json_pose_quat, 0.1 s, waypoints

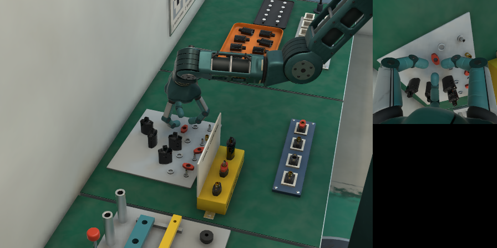R 365 376 34, 0 0 -100, -98 18 0, 29, tips 0 -23 136, 20 11 137, -20 11 137. Base. Camera -737 895 979, 71 -34 -62, -43 -90 0
{"arm": {"position": [0.365, 0.376, 0.034], "rotation": [0.003, 0.642, -0.767, 0.000], "gripper": 0.029, "thumb": [0.000, -0.023, 0.136], "index": [0.020, 0.011, 0.137], "middle": [-0.020, 0.011, 0.137]}, "base": [0.000, 0.000, 0.000]}

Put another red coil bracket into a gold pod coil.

{"arm": {"position": [0.365, 0.376, 0.024], "rotation": [0.002, 0.642, -0.766, 0.000]}, "base": [0.000, 0.000, 0.001]}
